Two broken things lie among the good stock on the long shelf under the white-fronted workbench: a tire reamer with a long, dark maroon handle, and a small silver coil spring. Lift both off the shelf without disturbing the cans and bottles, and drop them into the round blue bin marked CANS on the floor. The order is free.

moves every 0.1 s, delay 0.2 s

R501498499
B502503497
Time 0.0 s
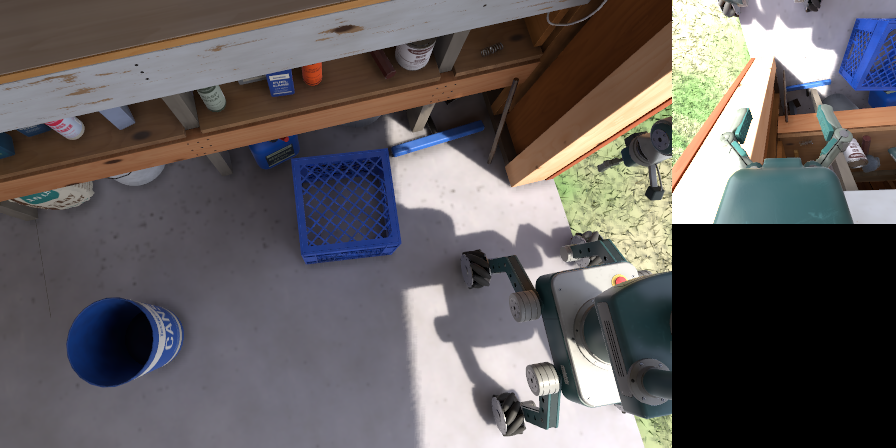C579 R663766335500600500401500483070

B507510491
B514520482
B521530473
B528538465
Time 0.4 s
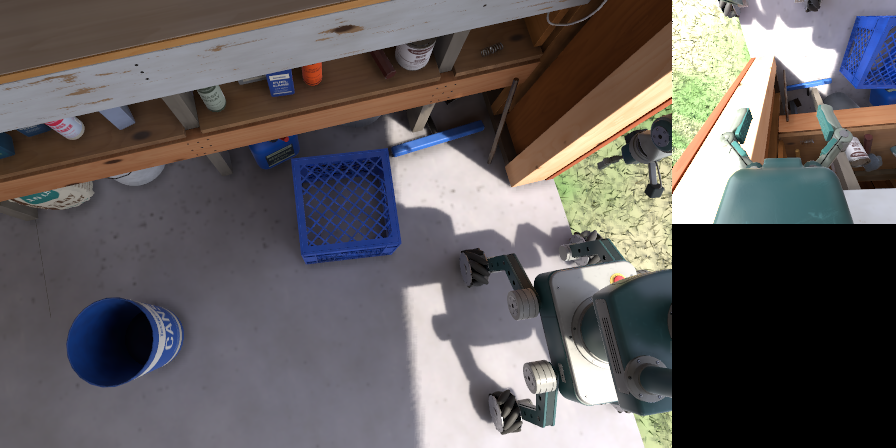C579 R663766337500600500401500485070

B533543459
B536547454
B538549451
B539550450
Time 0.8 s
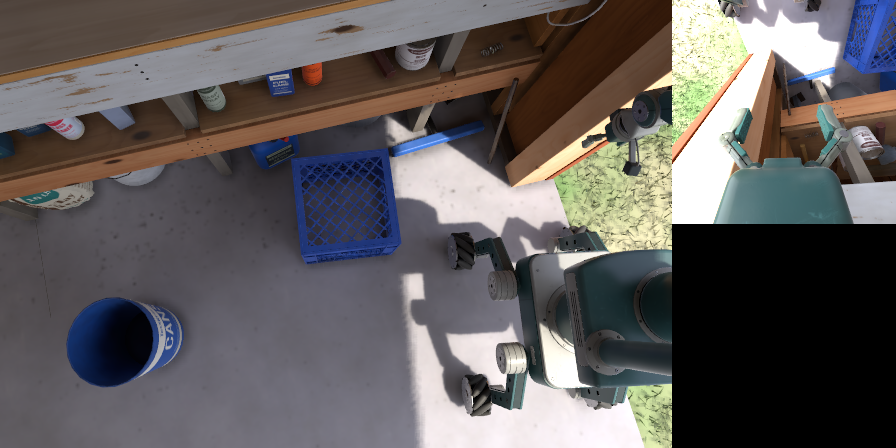C579 R654766350500600500400500496070

B539549451
B536546455
B532542459
B527536465
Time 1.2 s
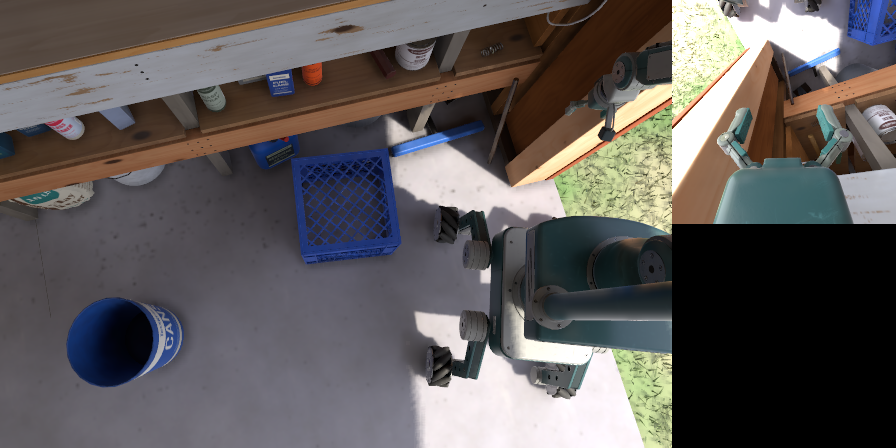C579 R647766369500600500401500511070

B521528473
B514519482
B507509490
hold
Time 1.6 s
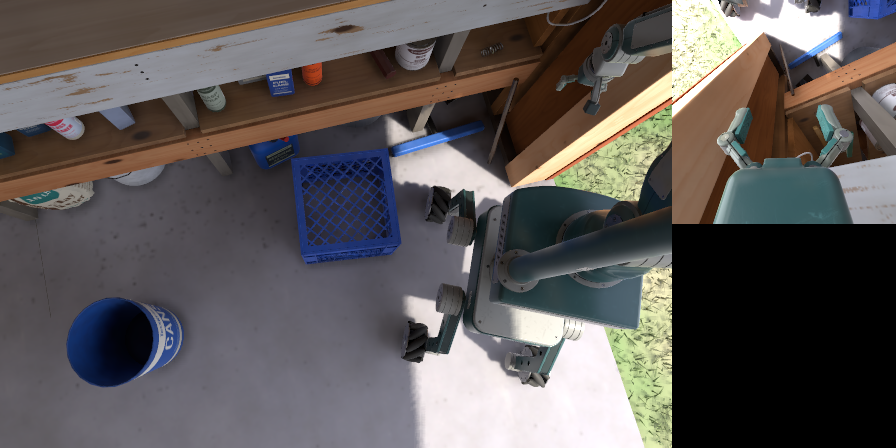C579 R643766382500600500402500521070

hold
hold
R499499500
hold
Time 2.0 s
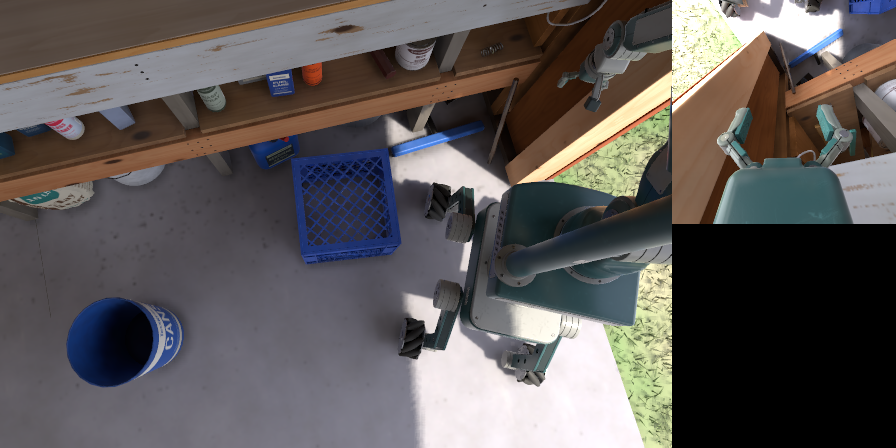C579 R645766383500600500403500522070

hold
hold
hold
hold
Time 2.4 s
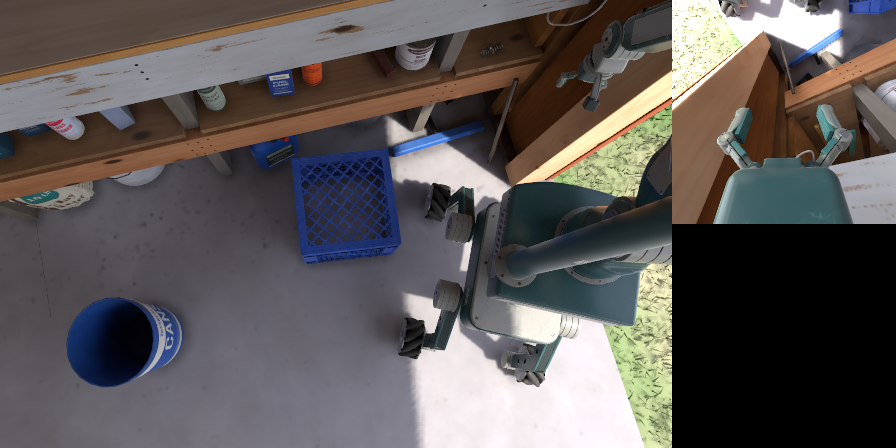C579 R644766383500600500402500522070

R498499500500500500483
R487505504502497501500
R474512509504495503500
R462518514506493503500
R455522517507491503500
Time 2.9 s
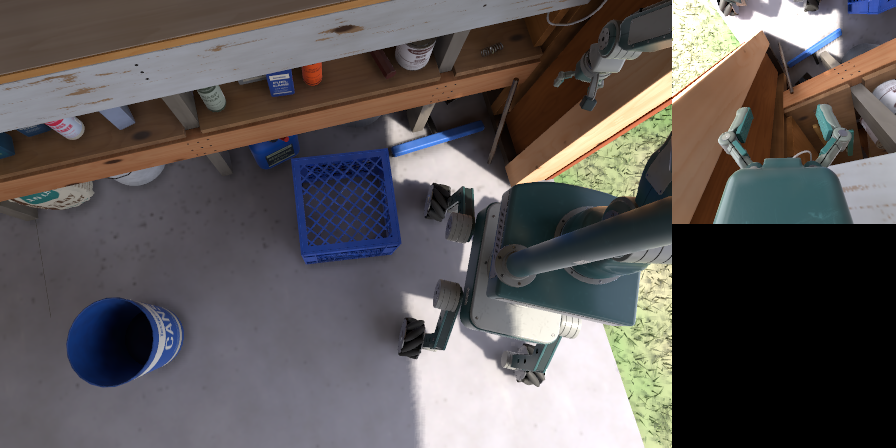C579 R641768384500600501402499520064

R452524517508491503500
R452524517509491503500
R452523517509491502500
R452523518510492501500
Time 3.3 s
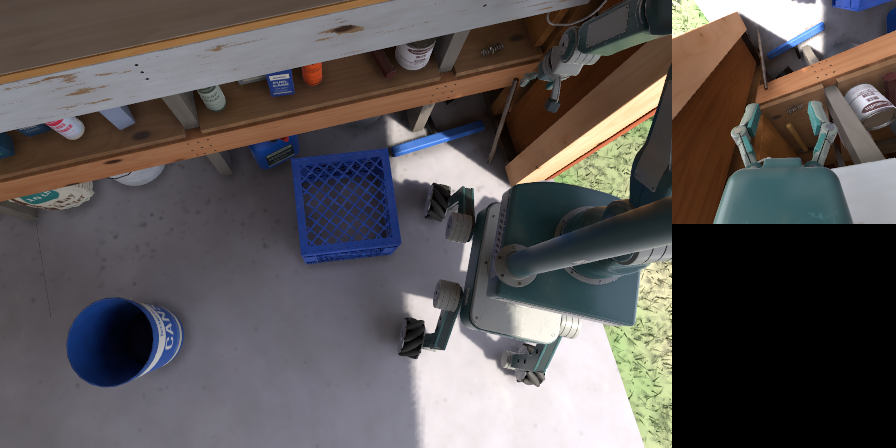C579 R622778391495599511401494508053

R452523518511492500500
R451522517511492499500
R449521517512493499500
R449520517512493498500
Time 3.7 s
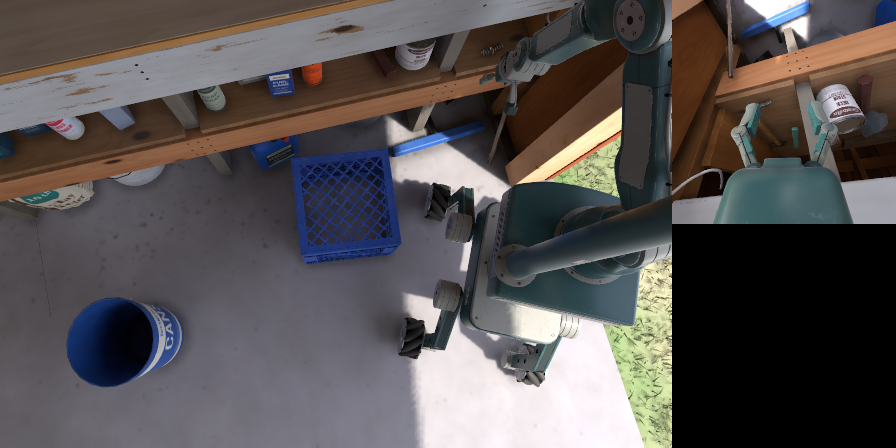C579 R601789399492597524400493494053

R450520516512493498500
R450520515513493498500
R448519516513493498500
R448519516513494498500
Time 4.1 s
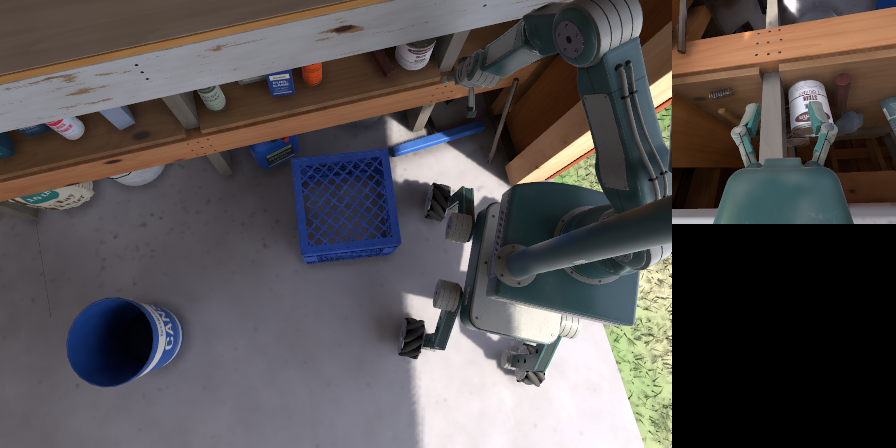C579 R579800407491592539402498483053

R450518517514494498500
R452517519514493498500
R458515520512494498500
R465513519511495499500
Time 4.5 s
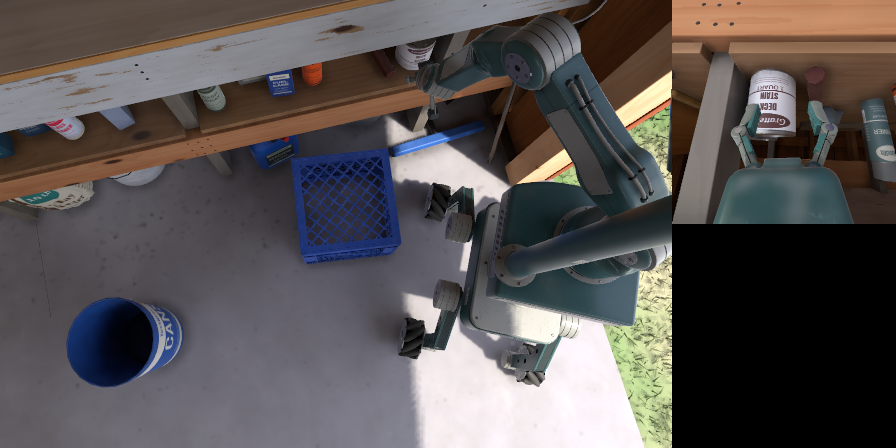C579 R556809414490583555404506474053

R473509518509495499500
R481506516507496499500
R490502511505498500500
hold
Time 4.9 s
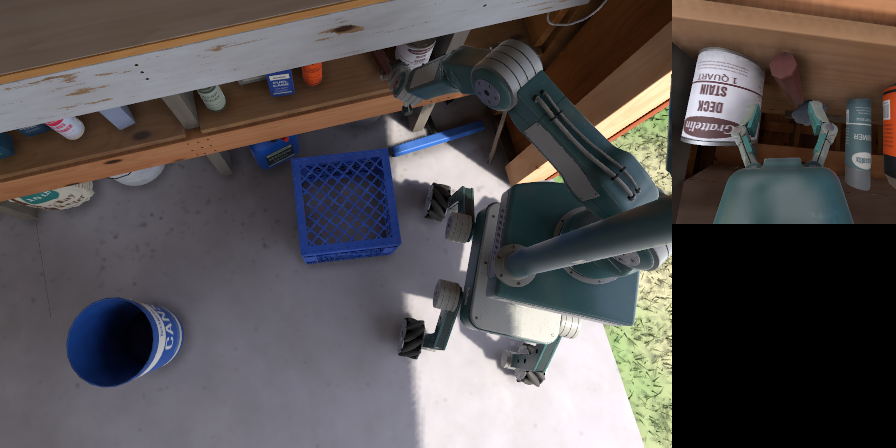C579 R541816422488574566406514468053

hold
hold
hold
hold
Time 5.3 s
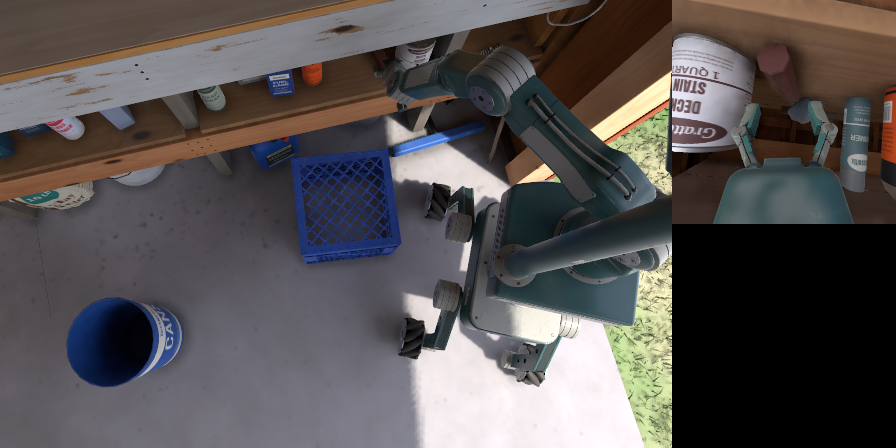C579 R538817425487571569407515467053

R501497499
R501496499
hold
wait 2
R497504508
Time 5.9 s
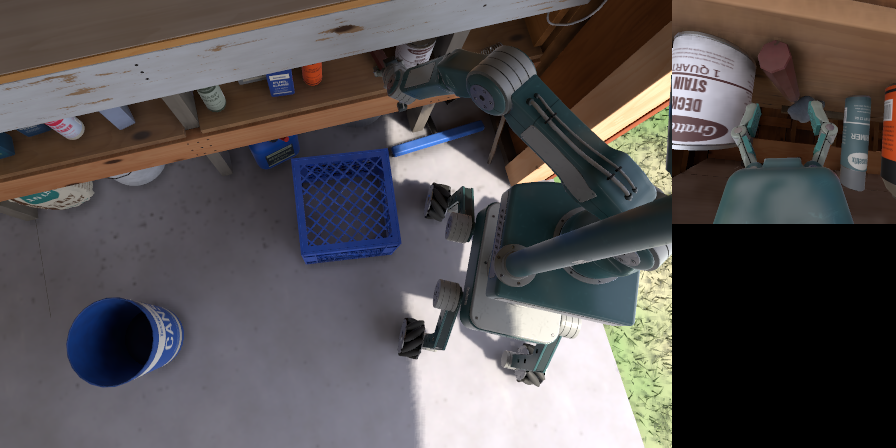C579 R538816425487571569407515467053

R493511517
R492515521
R491515522
R492514521
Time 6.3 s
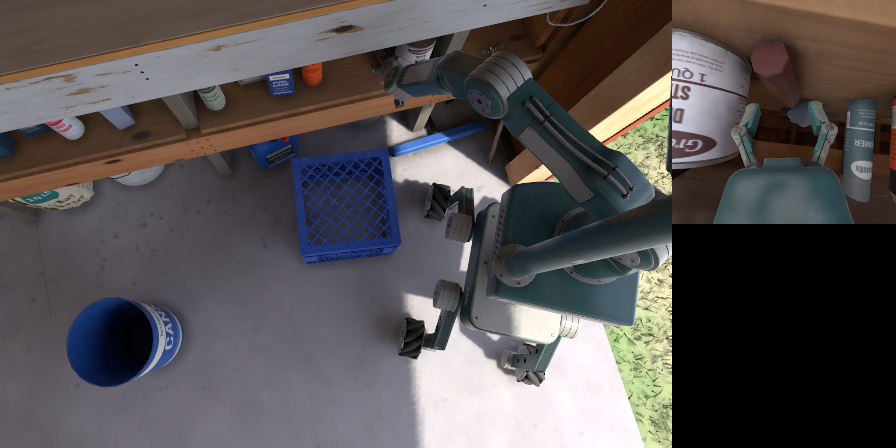C579 R536820430487571569407515467053

R493512517
R495510513
R496508510
R497506508
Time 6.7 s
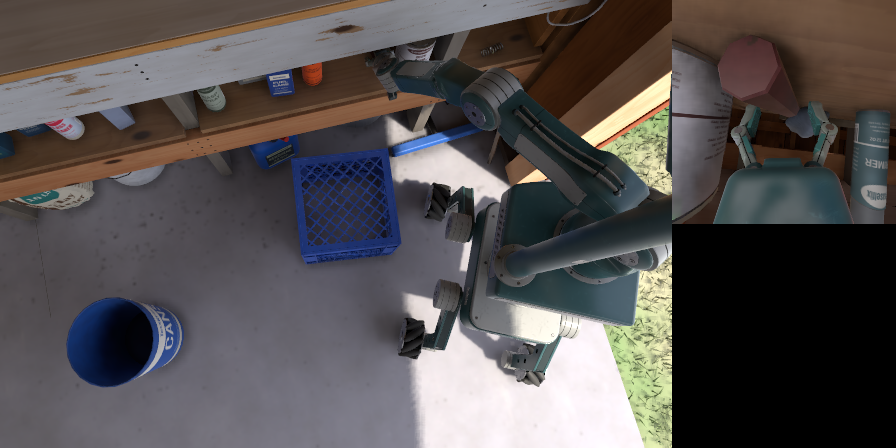C579 R532827439487571569407515467053

R498504505500500500500
R500502502
R500499500
R500498499500500500460
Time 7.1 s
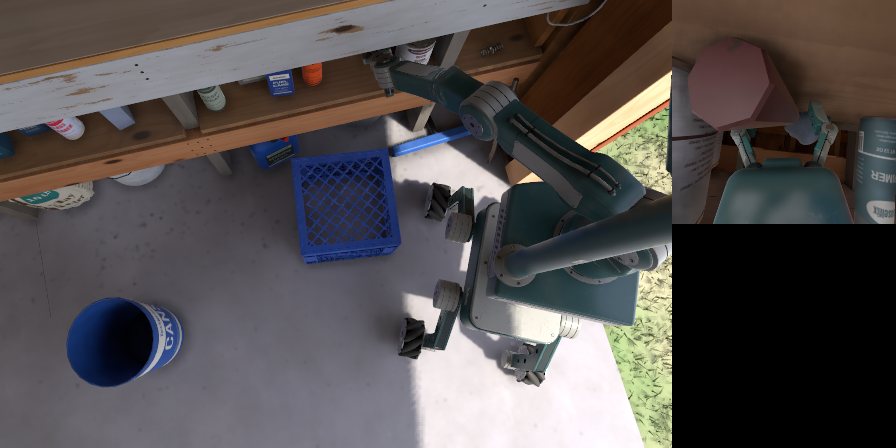C579 R531830443488571569407516467053

R501497499500500500460
R501497499501500500460
R501498499501500500460
R501499498500500500490
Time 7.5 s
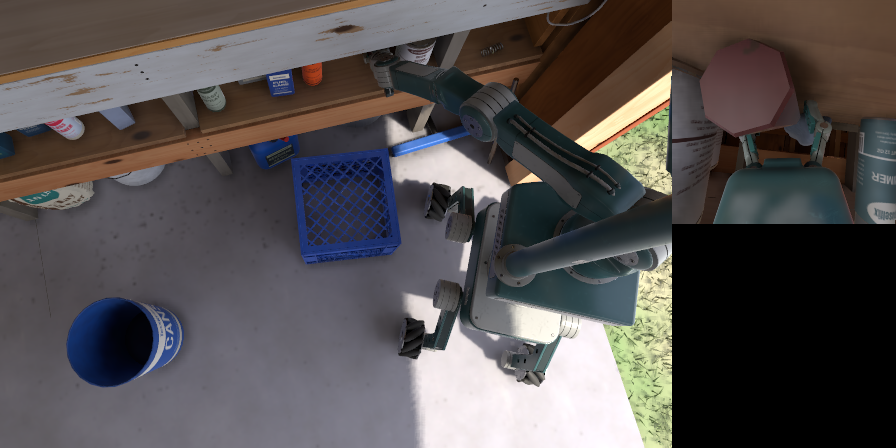C579 R531830443488571569407516467038

R501499498500500500490
R501499498500500500490
R501499498500500500490
hold
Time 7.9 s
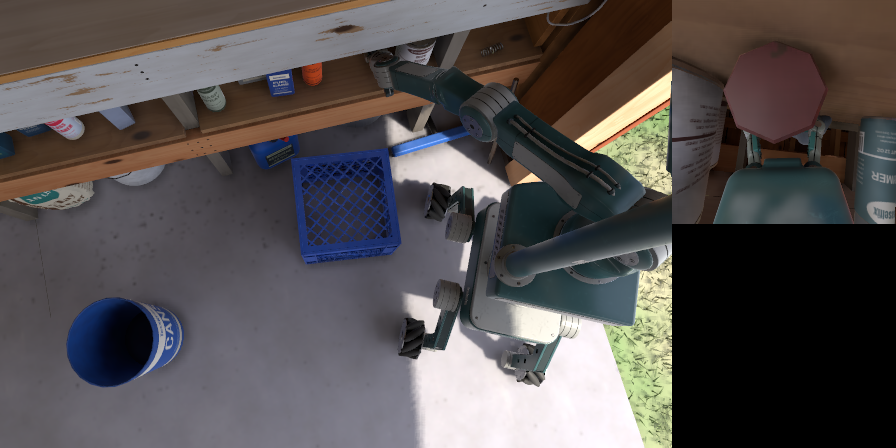C579 R531830443488571569407516467035

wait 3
R503491496
R504483493
R506478489
R510479482
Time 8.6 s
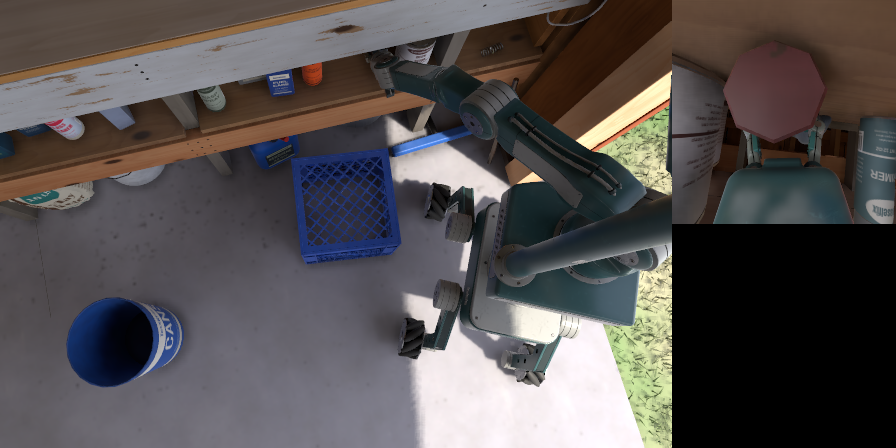C579 R531829442488571569407516467035

R515484475
R519489469
R522492462
R525492457
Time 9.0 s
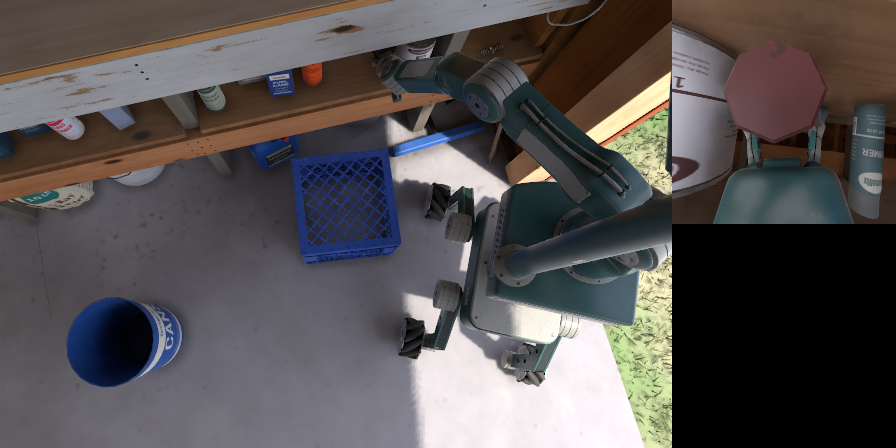C579 R536822433487571569407516467035

R526493454
R527494453500500500500
R527495454
R526495454
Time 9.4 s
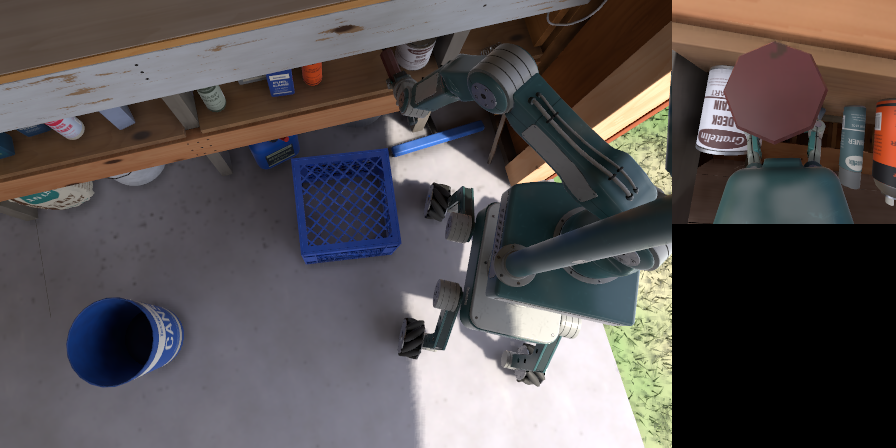C579 R547820414487571569407516467035

R526495453
R527495453
R527494454
R527495454
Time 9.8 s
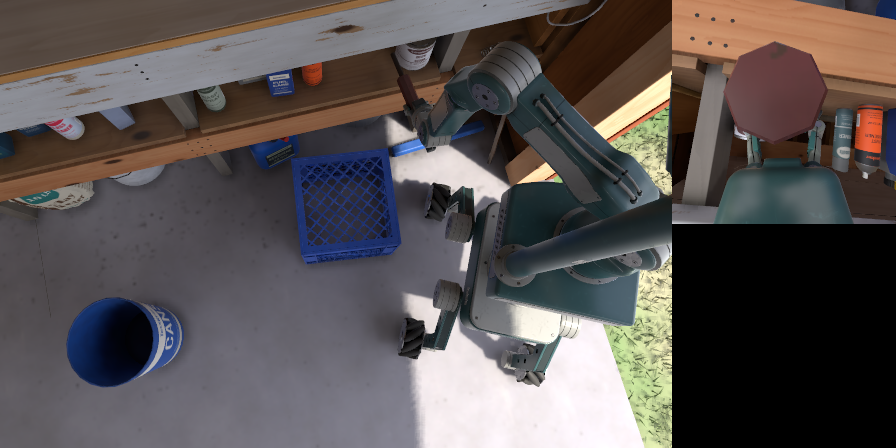C579 R558819394487571569407516467035

R526495454
R526495455
R522495462
R517496471500499500500
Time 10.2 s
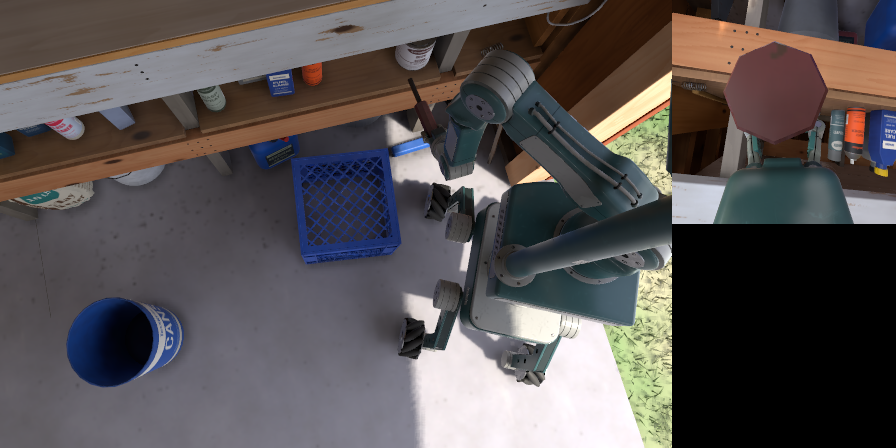C579 R570818373487571569407516467035

R509497484
R503498495
hold
hold
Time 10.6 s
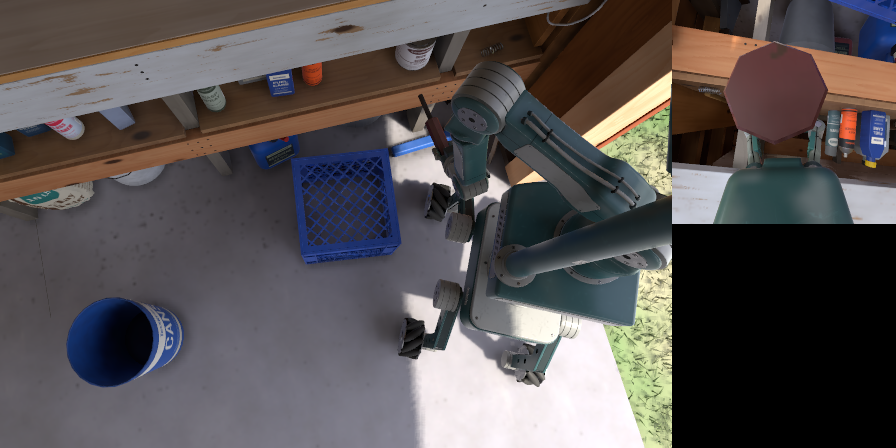C579 R575817363487572569407516466035

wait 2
B497500500
B490500500
B480501499
B469501498
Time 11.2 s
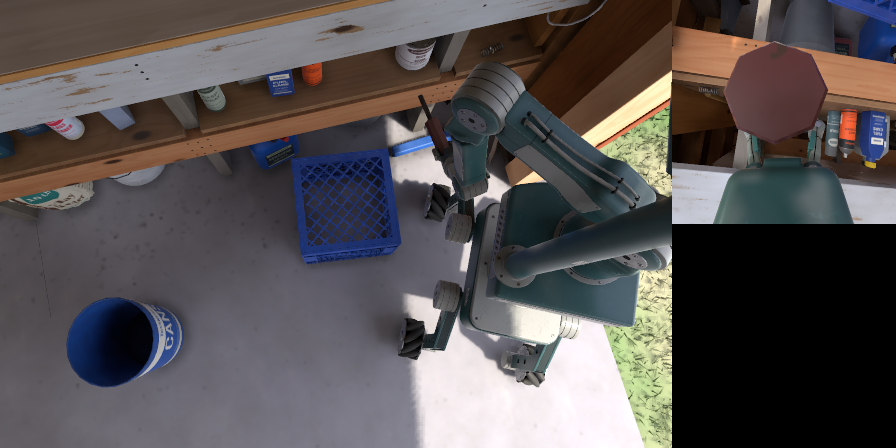C579 R575817363487572569407516466035

B459500498
B451500498
B444500498
B439501498
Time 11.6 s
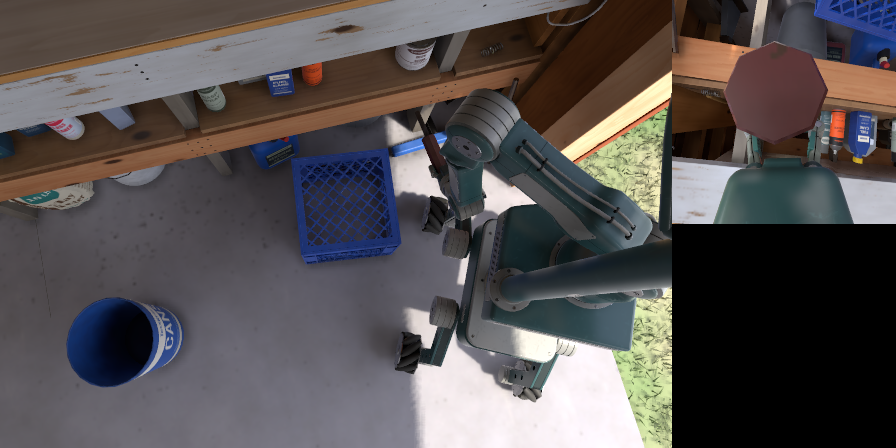C579 R572817348487572569407516466035

B436501498
B435501497
B434501497
R501498499 B436501498
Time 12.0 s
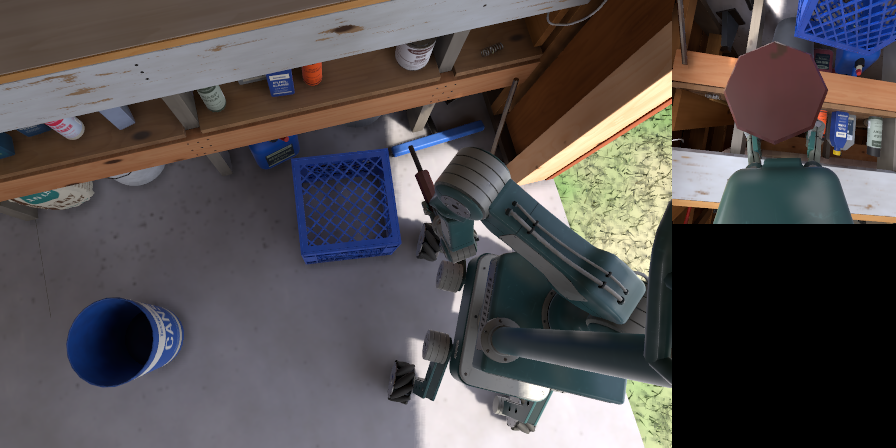C579 R566817322488572569407516467035

B441500498
B447500498
B453500498
B461501498
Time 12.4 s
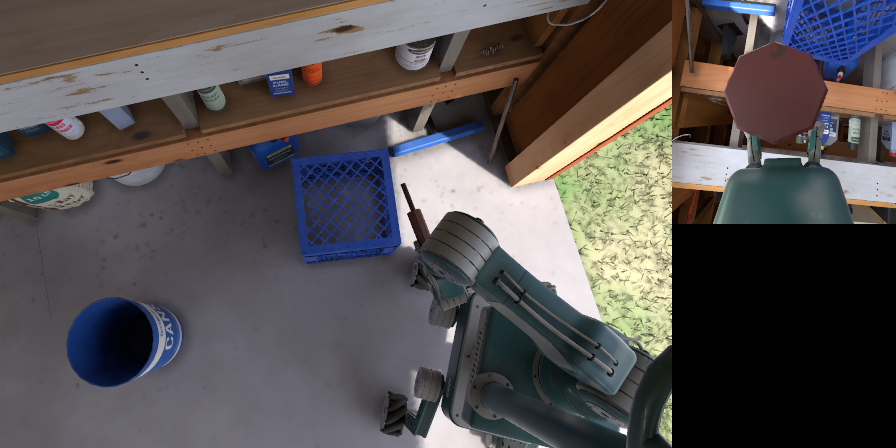C579 R560817296488572569407516468035

B471501499
B482500500
B493500500
B498503501
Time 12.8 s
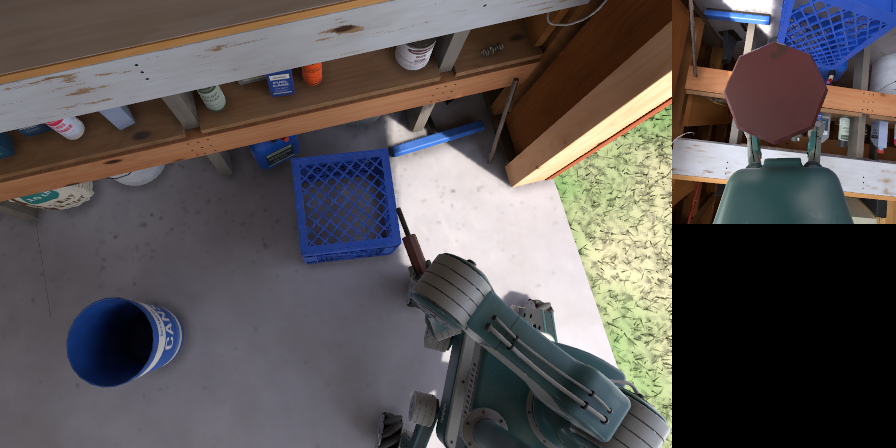C579 R557817281489572569407516468035

B498508502
B495515504
B492522506
B490529508
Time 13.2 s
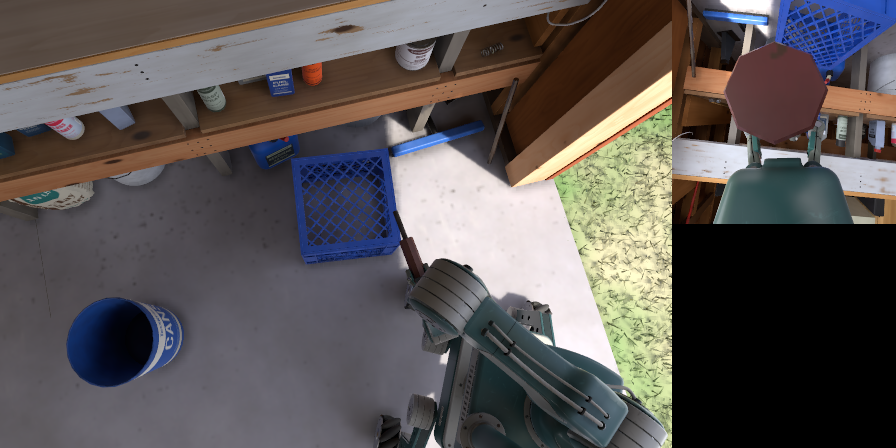C579 R554817280488572569407516468035

B487534509
B485539511
B484544512
B482549514
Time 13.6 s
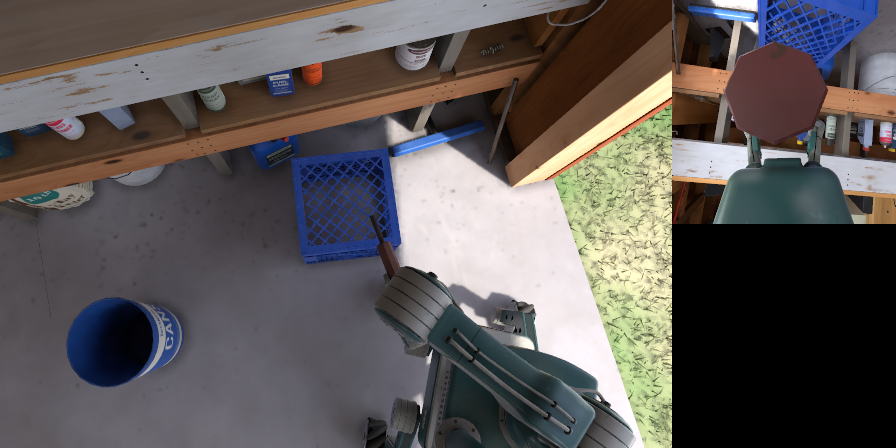C579 R538817276486572568408516465035

B481553515
B479557516
B478560517
B476562518
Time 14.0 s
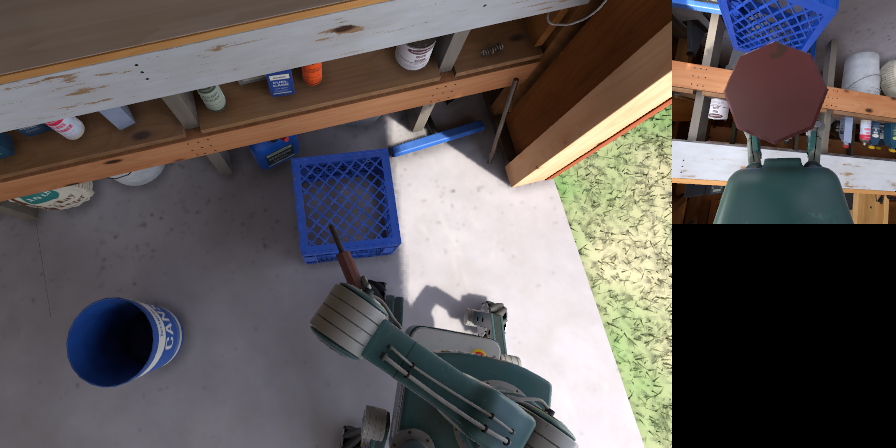C579 R511817270483572568409516461035

B475564519
B475566519
B476567519
B475567519
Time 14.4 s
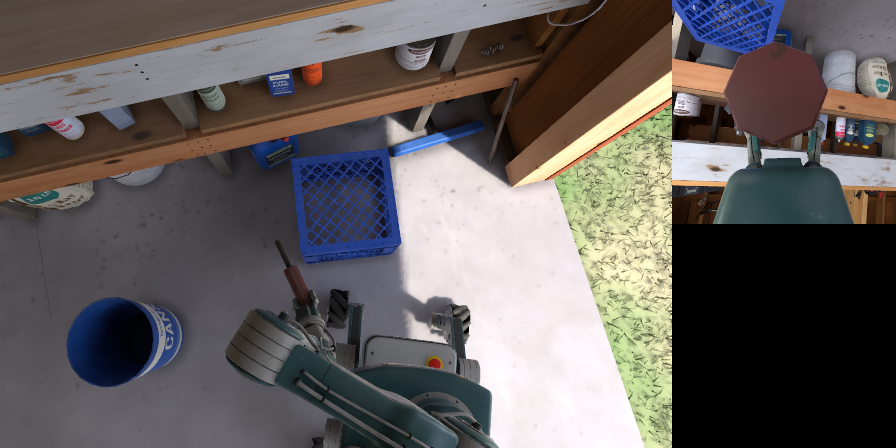C579 R477817260480572567411516456035

B475566518
B476565518
B477563518
B477561518
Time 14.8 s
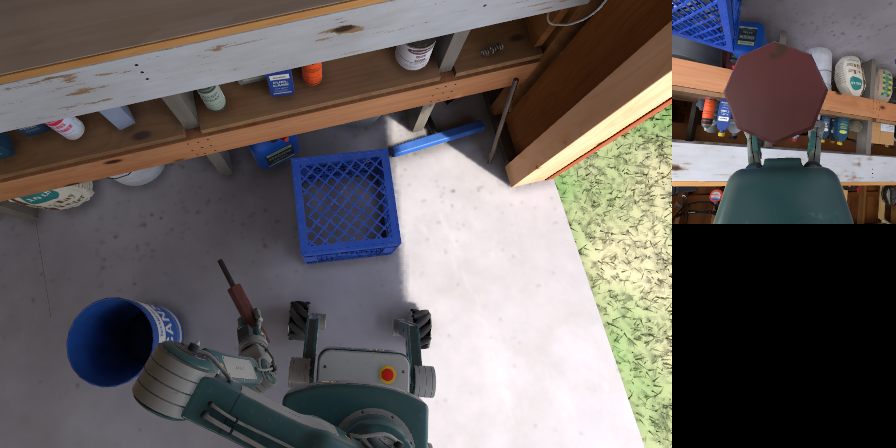C579 R443817248476572566414516451035

B478558517
B480554515
B482550514
B483546513
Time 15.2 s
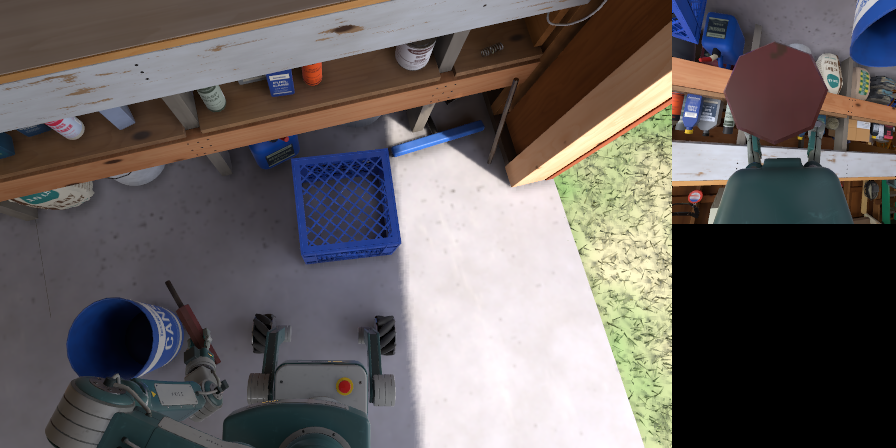C579 R412817235472572564417516447035

B485541512
B487535510
B489530508
B491524507
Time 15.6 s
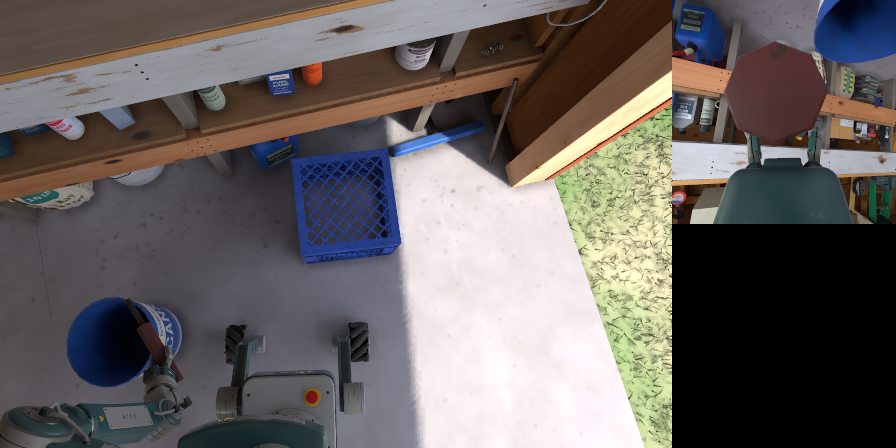C579 R390817225470572563419516444035

B494517505
B496511503
hold
hold
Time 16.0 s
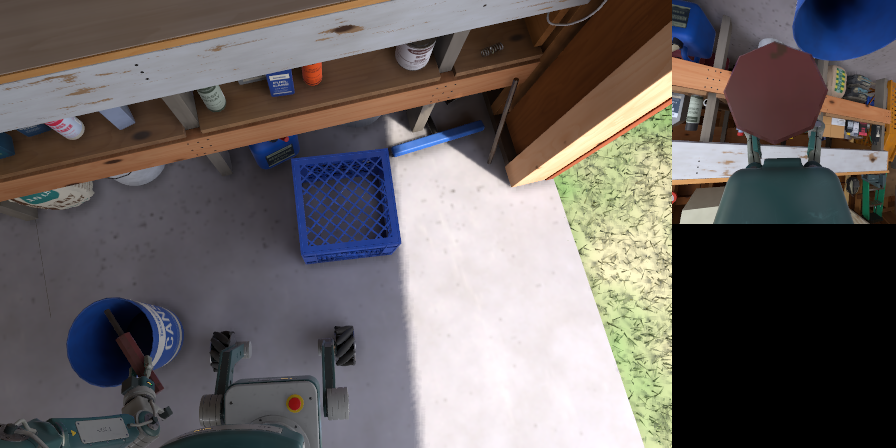C579 R379817220469572562420516442035

hold
R495508501496493497500
R487518503492486493500
R481526505490480491500
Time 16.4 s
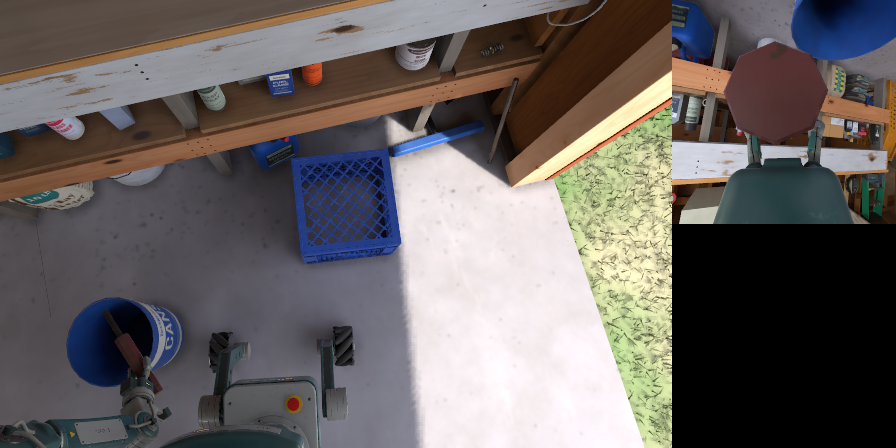C579 R379817219468572561421516440035

R477530506489476490500
R476531507489473490500
R477529507490472490500
R480527508492473489500
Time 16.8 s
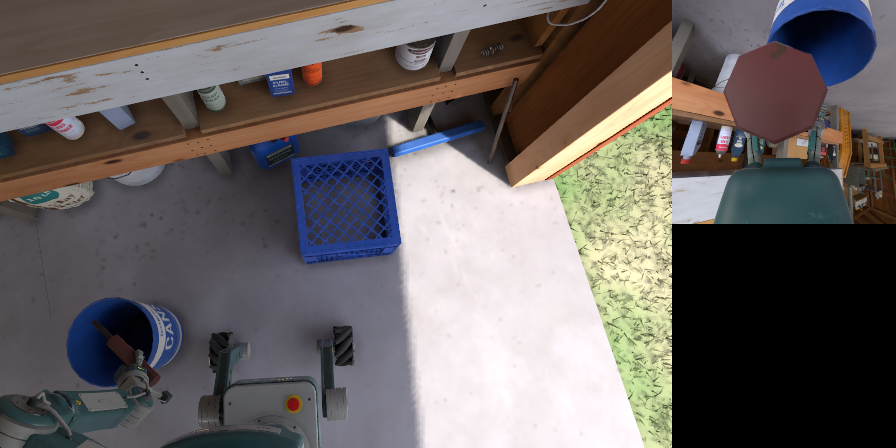C579 R370830222464585538446514417035

R482527508495472488500
R485526508498472488500
R486525508500473487500
R488524508502474486500
